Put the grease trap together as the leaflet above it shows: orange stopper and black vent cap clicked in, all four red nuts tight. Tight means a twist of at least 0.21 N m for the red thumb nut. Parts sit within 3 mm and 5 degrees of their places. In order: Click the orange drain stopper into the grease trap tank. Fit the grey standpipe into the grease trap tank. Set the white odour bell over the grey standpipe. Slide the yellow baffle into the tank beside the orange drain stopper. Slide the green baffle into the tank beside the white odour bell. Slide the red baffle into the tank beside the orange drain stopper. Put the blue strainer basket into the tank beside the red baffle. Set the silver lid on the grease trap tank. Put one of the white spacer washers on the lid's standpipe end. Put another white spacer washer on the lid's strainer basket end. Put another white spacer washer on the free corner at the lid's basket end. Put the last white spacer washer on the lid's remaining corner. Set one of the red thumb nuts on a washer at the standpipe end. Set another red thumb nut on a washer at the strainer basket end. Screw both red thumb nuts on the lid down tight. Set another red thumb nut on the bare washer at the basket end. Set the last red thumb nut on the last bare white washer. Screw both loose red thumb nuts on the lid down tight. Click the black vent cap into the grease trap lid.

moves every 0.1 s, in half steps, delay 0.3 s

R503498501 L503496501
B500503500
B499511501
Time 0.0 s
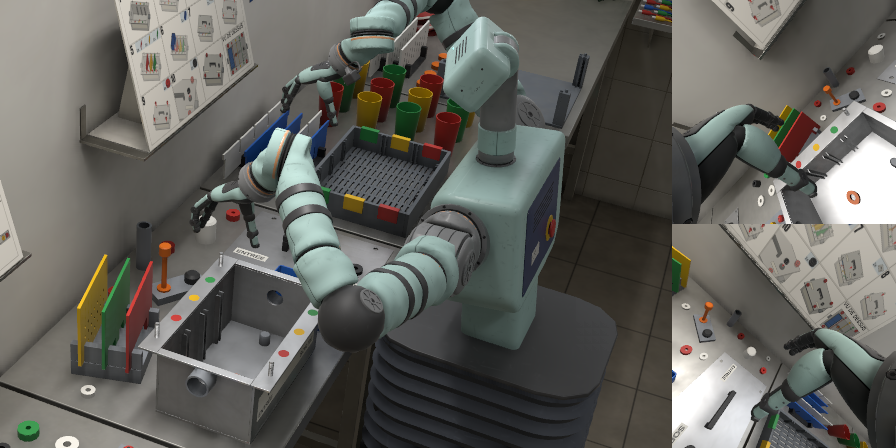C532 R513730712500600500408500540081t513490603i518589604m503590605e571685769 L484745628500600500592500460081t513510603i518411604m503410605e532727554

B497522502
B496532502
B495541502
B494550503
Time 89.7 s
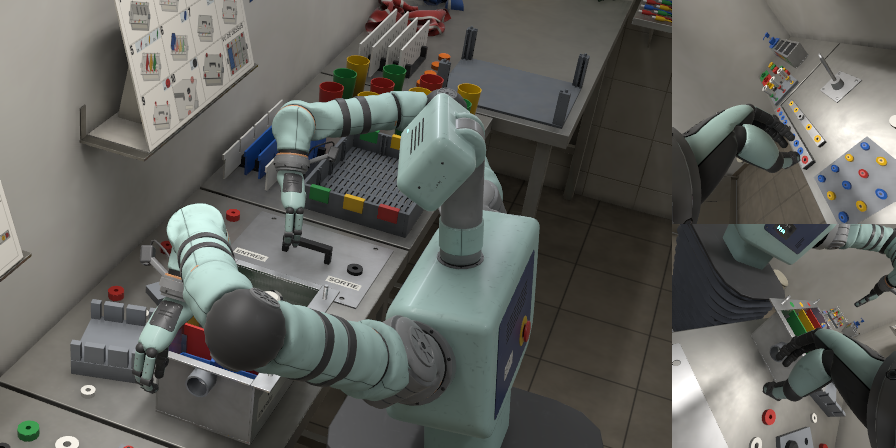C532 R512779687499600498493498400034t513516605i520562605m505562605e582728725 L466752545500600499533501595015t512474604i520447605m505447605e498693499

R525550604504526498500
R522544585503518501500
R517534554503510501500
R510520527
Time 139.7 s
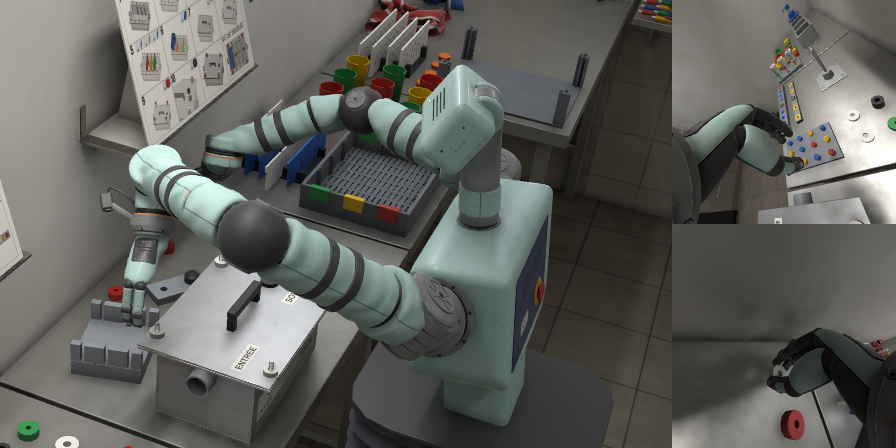C532 R464808754500600500468500595014t513525604i520550605m505555605e540733728 L455752581500600499502500600030t513482605i521440605m506440605e497692546

R559452397499514498500t501511496m500491496e507450492
R560454396498514496500t500512496i500497499m500490496
R559456394499514498500t499509497i500497499
R558456395499514498500t499507498
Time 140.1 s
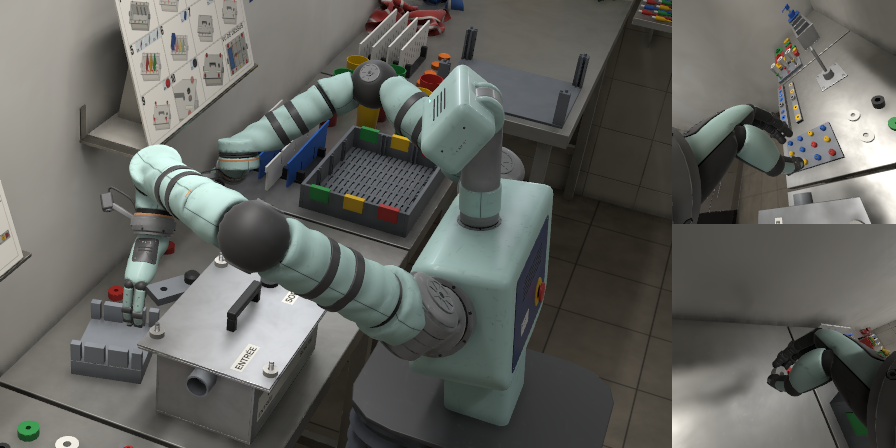C532 R476797732499600500477500597009t514529604i519547604m506554605e545717729 L455752581500600500502500600030t513482605i521440605m506440605e497692546

R559456394499514498500
R559458394499514498500
R559458394498514496500
R559458394498514496500t498509497i500499500
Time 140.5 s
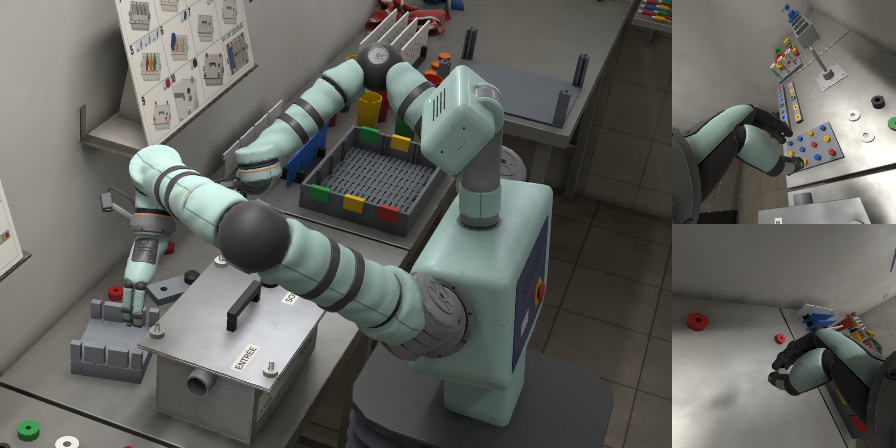C532 R487789712499600500486500599007t514529603i519544603m506554605e545709726 L455752581500600499502500600030t513482605i521440605m506440605e497692546

R559458394499514498500
R559458394499514498500
R559460394499514498500
R559460394499514498500
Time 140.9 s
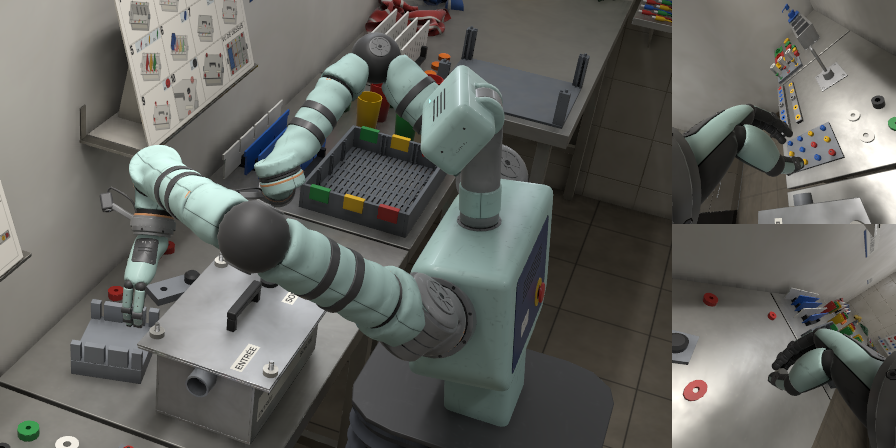C532 R499780689499600500496500600007t514529603i519544603m506553605e542701716 L455752581500600500502500600030t513482605i521440605m506440605e497692546

R561460393499516498500
R559462394498516496500 L503496501
R559466397498514496500e477504431
R555470403499512498500
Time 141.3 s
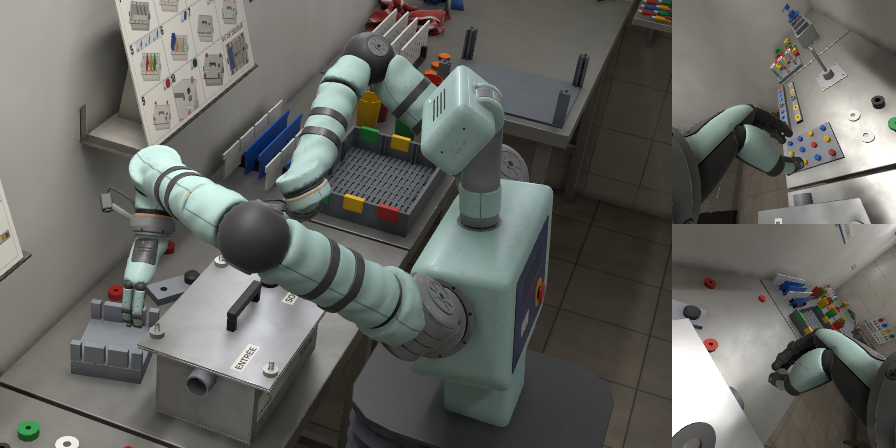C532 R514771663499600501509500600007t514529603i519543603m506553605e536694699 L455752581500600500502500600030t513482605i521440605m506440605e497692546

R541482428497510499500
R529494456497506499500
R516498478
R509498491t498504499i500502501m499493498
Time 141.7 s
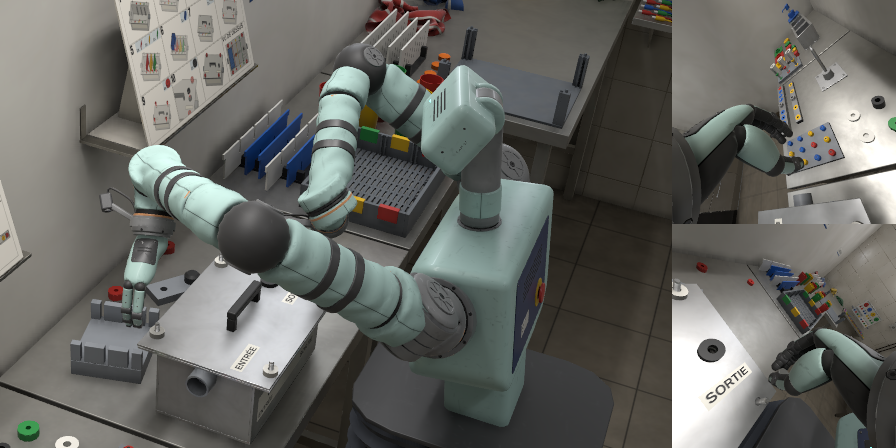C532 R523765644500600501517499599007t514529603i519543603m506553605e533694687 L455752580500600500502500600030t513482605i521440605m506440605e497692546

Rt498501500i500503501m499495498
hold
Rm500495498
Rt499504499
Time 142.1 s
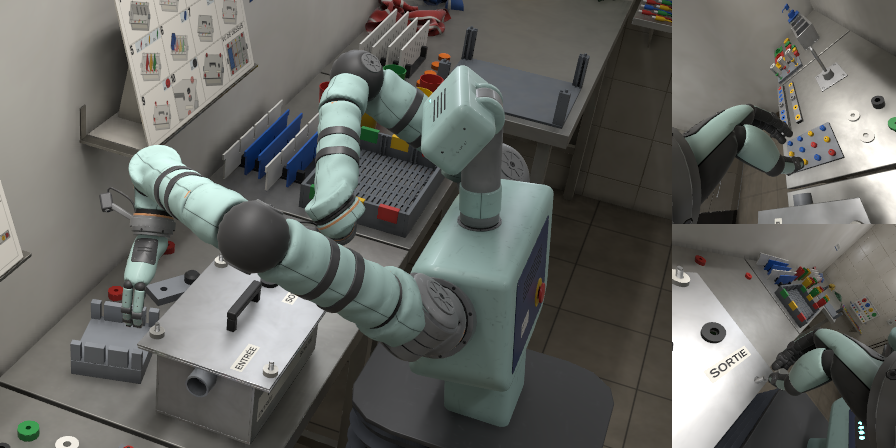C532 R526765639500600500518500598008t513528604i519545604m505553605e532695682 L455752581500600500502500600030t513482605i521440605m506440605e497692546

hold
R503498501
hold
hold
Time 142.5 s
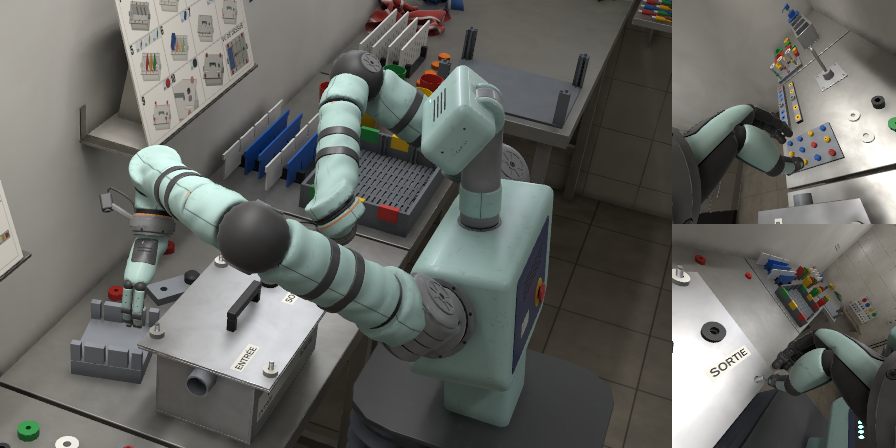C532 R526765639500600500518500598010t513527604i519546604m505553604e532695682 L455752580500600500502500600030t513482605i521440605m506440605e497692546

R504498503
hold
R504498503
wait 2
R496508505497502495500
R488518507495502491500
R488520507496500493500
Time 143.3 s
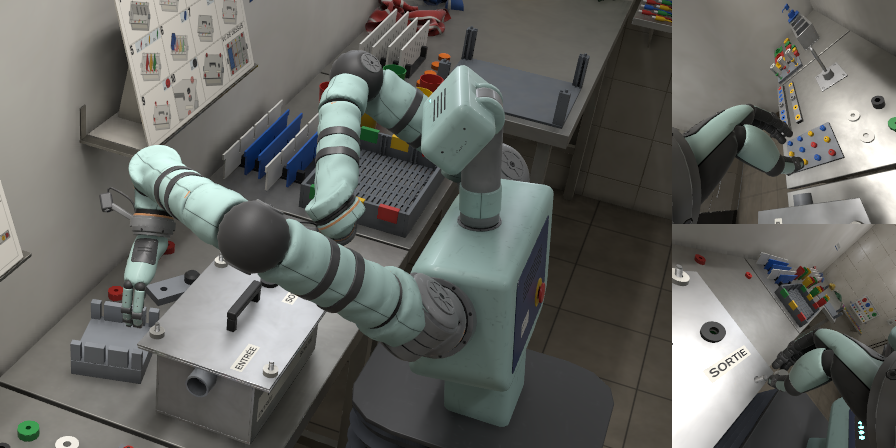C532 R526765639500600500518500598010t513527604i519546604m505553604e532695682 L455752580500600500502500600030t513482605i521440605m506440605e497692546

R491520505497498495500
R496516502496500497500
R503512501
R504506503500500500500
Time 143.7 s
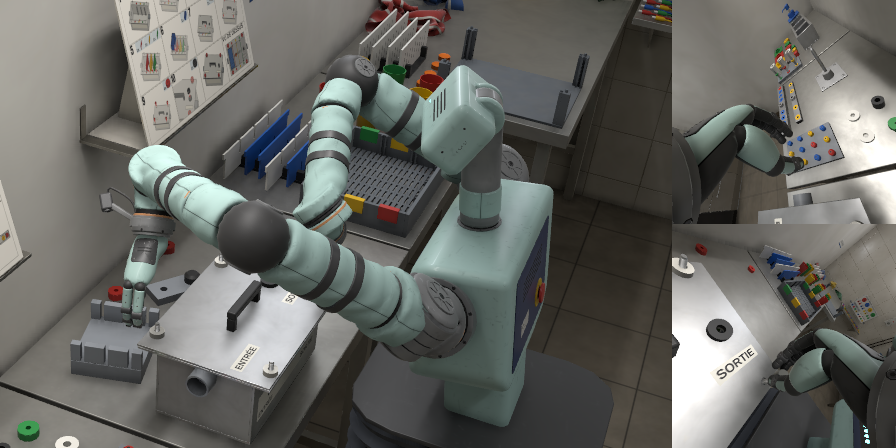C532 R523770640506600497519502598010t513527604i519546604m505553604e530699684 L455752581500600500502500600030t513482605i521440605m506440605e497692546

R503500501
hold
R503498501
R503496501
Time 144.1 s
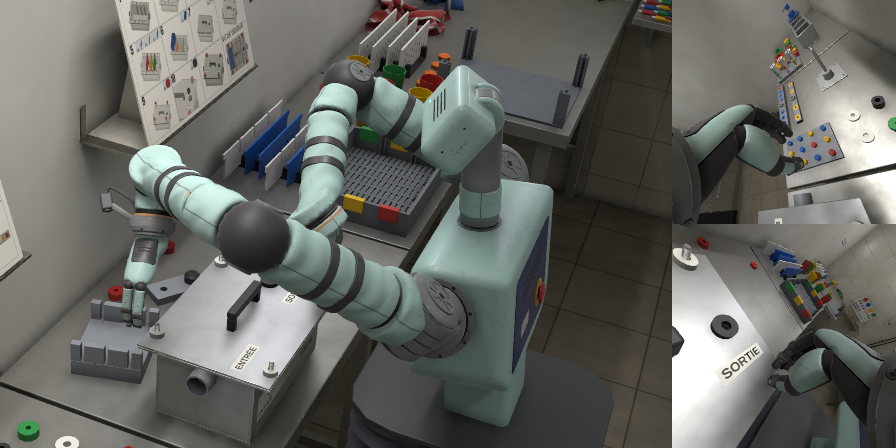C532 R523772640507600496519502598010t512527604i519546604m505553604e529701684 L455752580500600500502500600030t513482605i521440605m506440605e497692546

R503484501
R503472501
R503470501
R504474503
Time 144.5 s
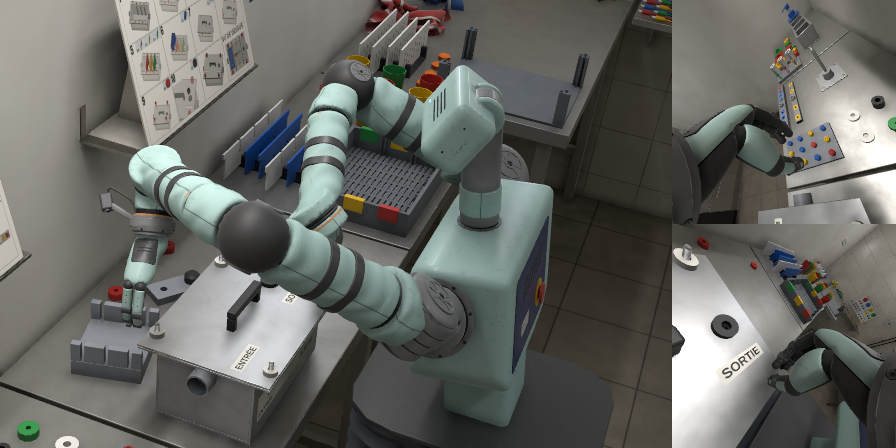C532 R523771640507600496519502598010t512527604i519546604m505553604e529701684 L455752581500600500502500600030t513482605i521440605m506440605e497692546

R504482503
R503490501
R503494501
R503496501
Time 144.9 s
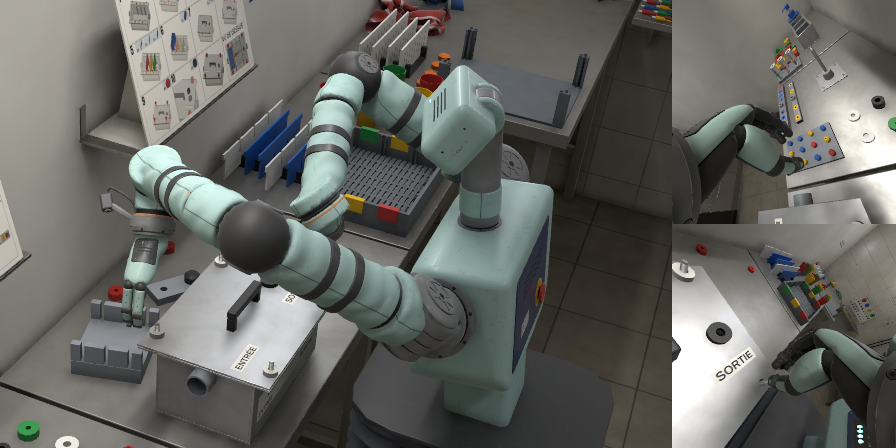C532 R523766640507600496519502598010t512527604i519546604m505553604e532696685 L455752580500600500502500600030t513482605i521440605m506440605e497692546

hold
hold
R503508501
R503520501501500502500
R503522501
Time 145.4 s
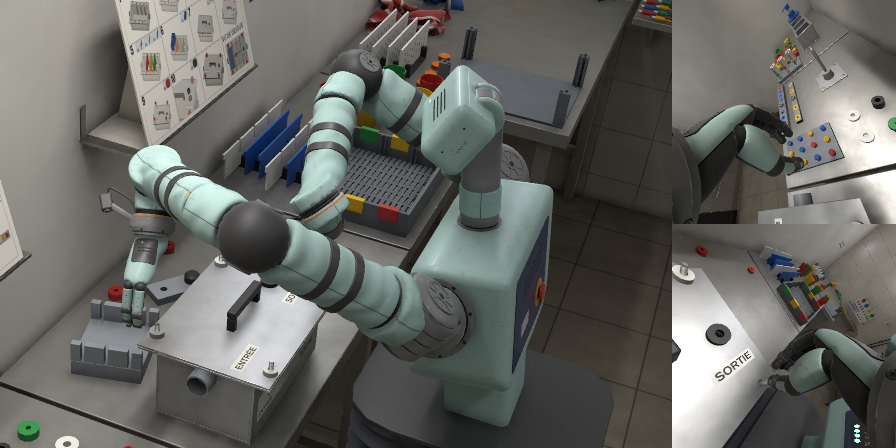C532 R523765640507600496519502598010t512527604i519546604m505553604e532696684 L455752580500600500502500600030t513482605i521440605m506440605e497692546

R503518501
R504514503
R504512503
hold
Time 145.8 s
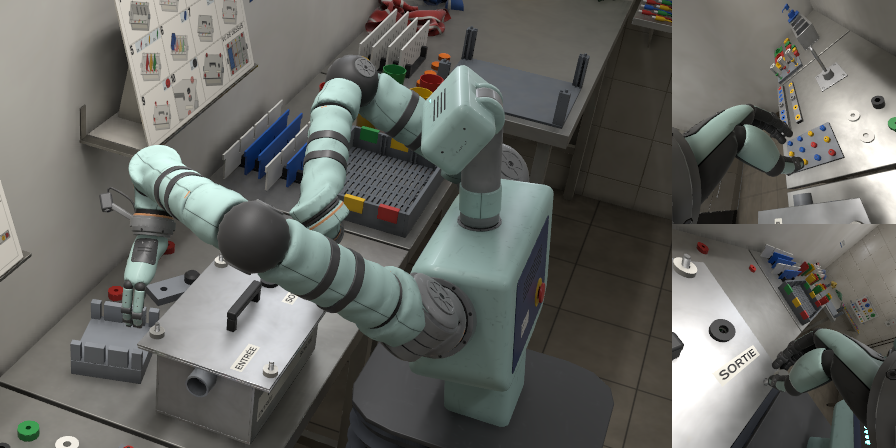C532 R523770640506600497519502598010t512527604i519546604m505553604e530698684 L455752580500600500502500600030t513482605i521440605m506440605e497692546

hold
hold
R503484501
R503472501
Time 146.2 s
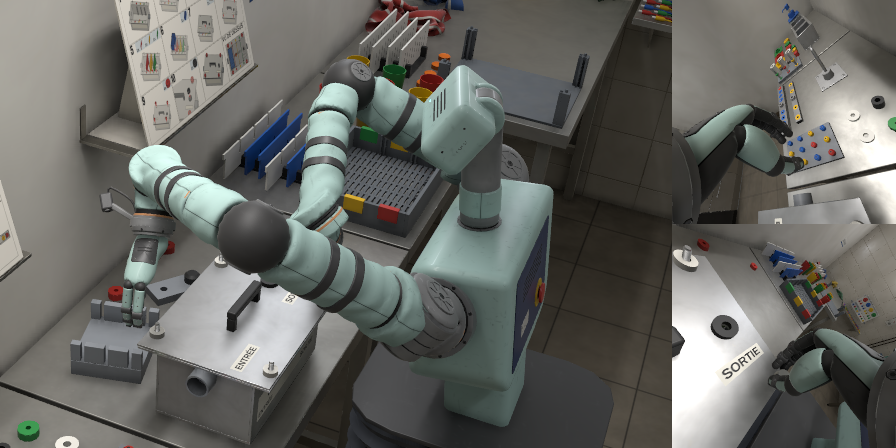C532 R523772641506600497519502598010t512527604i519546604m505553604e529700684 L455752581500600500502500600030t513482605i521440605m506440605e497692546

R503470501
R503474501
R503482501t501505499
R503488501
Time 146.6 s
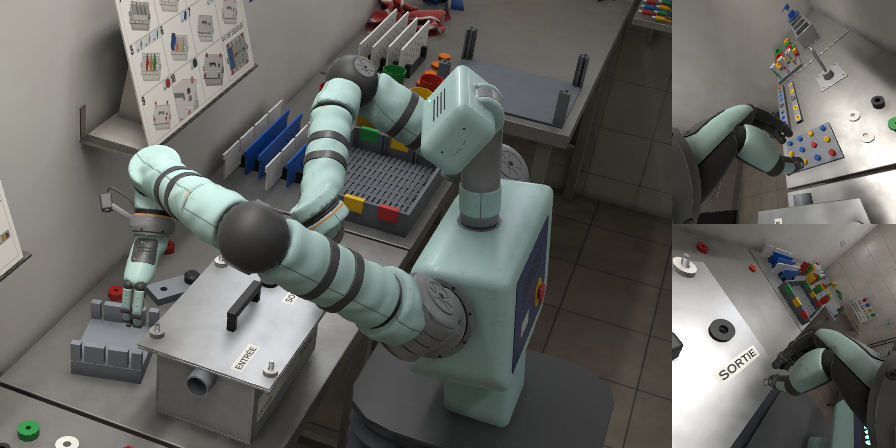C532 R523768640506600497519502598010t512527604i519546604m505553604e530698684 L455752580500600500502500600030t513482605i521440605m506440605e497692546

hold
hold
hold
R505508502
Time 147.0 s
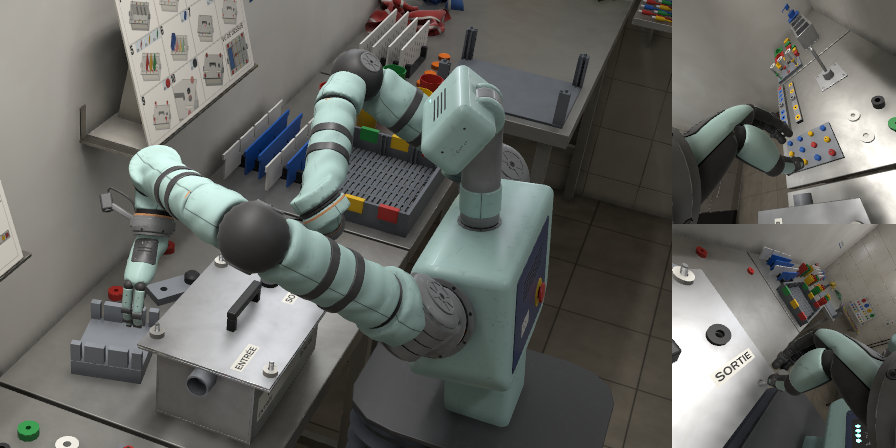C532 R523765640506600497519502598010t513527604i519546604m505553604e532696684 L455752580500600500502500600030t513482605i521440605m506440605e497692546

R505518502498500501500
R504520503
R504518503
R503514501
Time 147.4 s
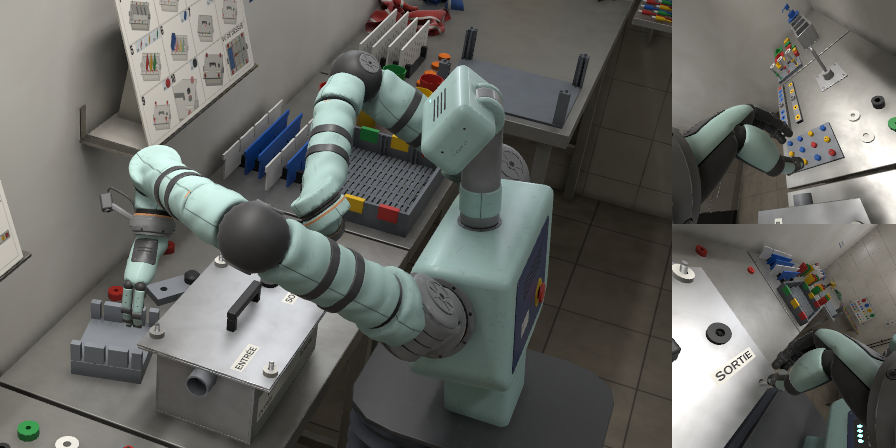C532 R524767640506600496519503598010t514527604i519546604m505553604e531697684 L455752580500600500502500600030t513482605i521440605m506440605e497692546

R503510501
R503506501
hold
hold
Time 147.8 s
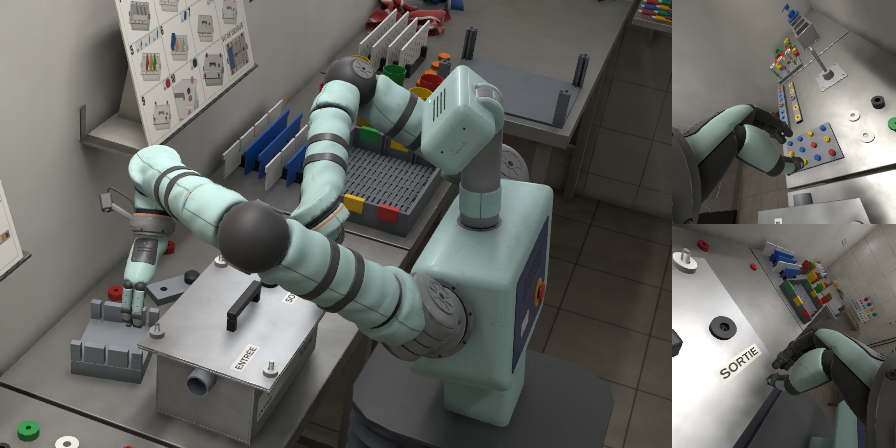C532 R524771640506600496519503598010t514527604i519546604m505553604e530700684 L455752580500600500502500600030t513482605i521440605m506440605e497692546

R503508501
R503520501t499503499m500497499
R503520501t500501500m500499500
R503514501t500499500m500501500e491520500
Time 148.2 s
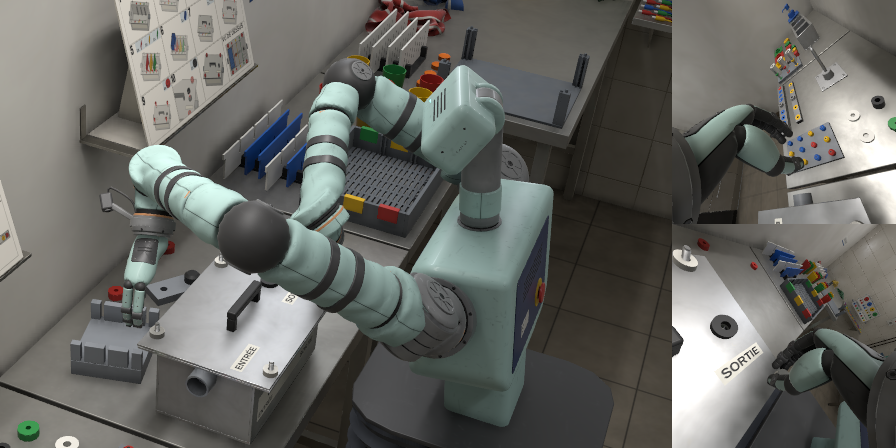C532 R524772640506600496519503598010t514527604i519546604m505553604e530700684 L455752581500600500502500600030t513482605i521440605m506440605e497692546

Rt500499500i500502500m500501500
Rt500498500i500503500m500502500
Rt500497500i500504500m500502500
Rt500494500i500508501m500506500
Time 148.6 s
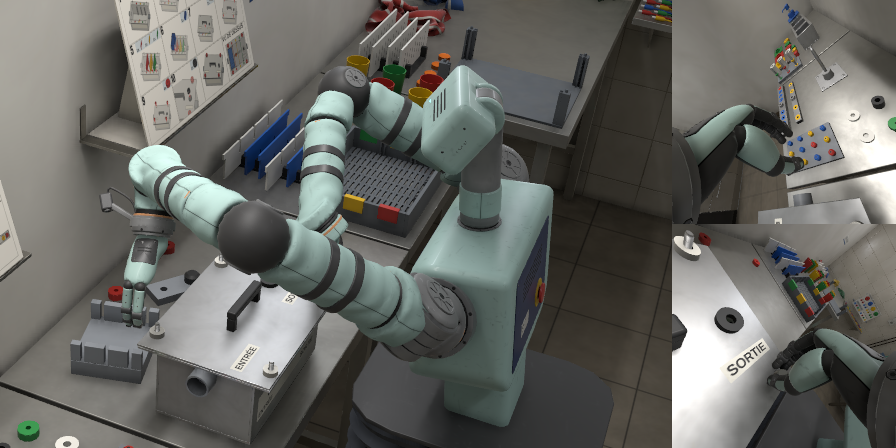C532 R524776640506600496519503598011t513526605i519546604m506554605e528704684 L455752580500600500502500600030t513482605i521440605m506440605e497692546

Rt500493500i501510501m500506500
Ri501509501m500504500
hold
Ri500503500
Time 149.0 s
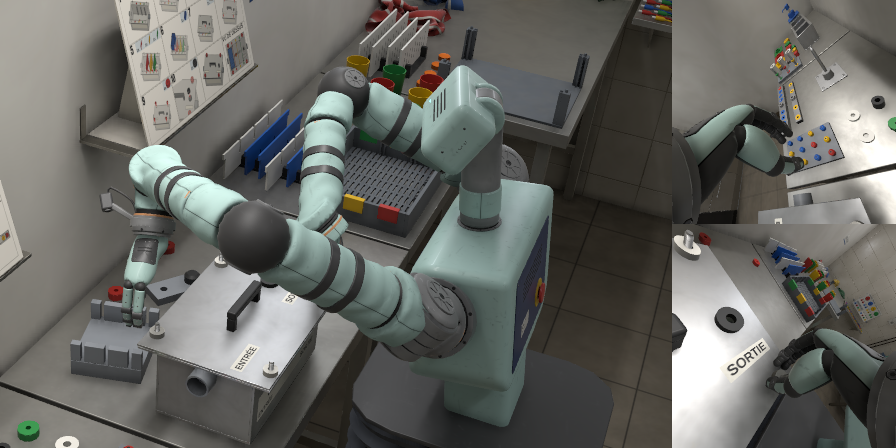C532 R524776640506600496519503598021t513522605i519552605m506558605e528704684 L455752580500600500502500600030t513482605i521440605m506440605e497692546

R503486501
R503466501
R503458505501498502500t500496500i500505500m500505500
R499462512501496502500
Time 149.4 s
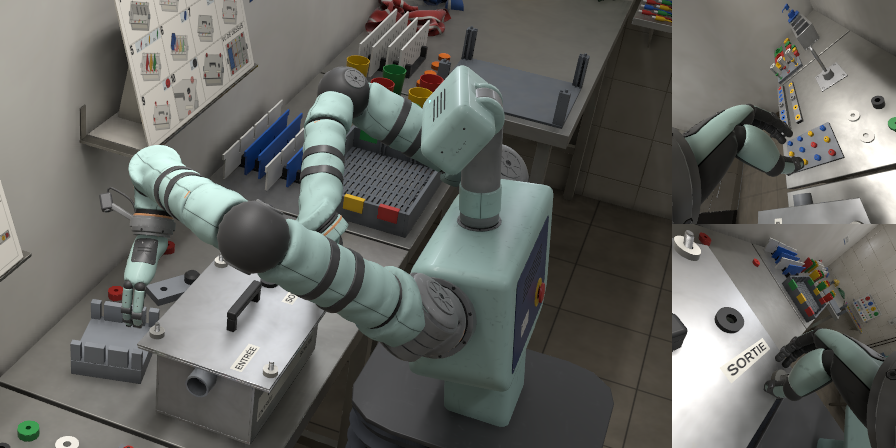C532 R523775640506600496519503598030t513518605i520560605m506560605e528704684 L455752580500600500502500600030t513482605i521440605m506440605e497692546

R492478531500490500500
R481498558500482500500
R470512584501472502500t500499500
R461520602501466502500
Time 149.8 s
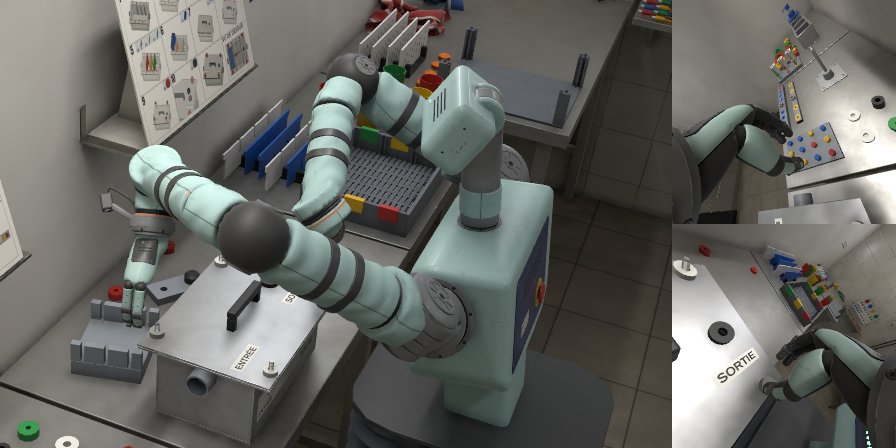C532 R522768644506600496515503599037t513515605i520564605m506565605e532697687 L455752580500600500502500600030t513482605i521440605m506440605e497692546

R458524610501462502500
R459528612502462504500
R459530612502462504500
R459530612502462504500
